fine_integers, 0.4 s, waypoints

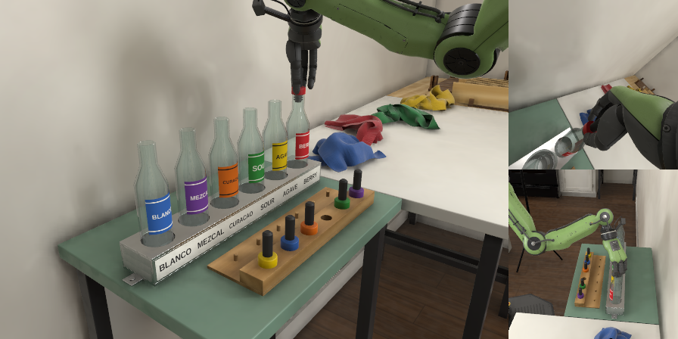R 508 -508 1049, 0 0 -100, 13 -99 0, 23, tips 15 27 124, 22 64 125, 4 65 125, -13 60 122. Base. Camera 330 396 1237, 27 -88 -38, -96 -29 -1
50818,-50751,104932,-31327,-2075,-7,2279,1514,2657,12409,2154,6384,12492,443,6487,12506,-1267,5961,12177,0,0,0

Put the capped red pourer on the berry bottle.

50789,-50761,105929,-31485,-2560,-37,3437,1504,1996,12425,2156,7143,12543,440,7217,12530,-1268,6816,12177,-2,0,1
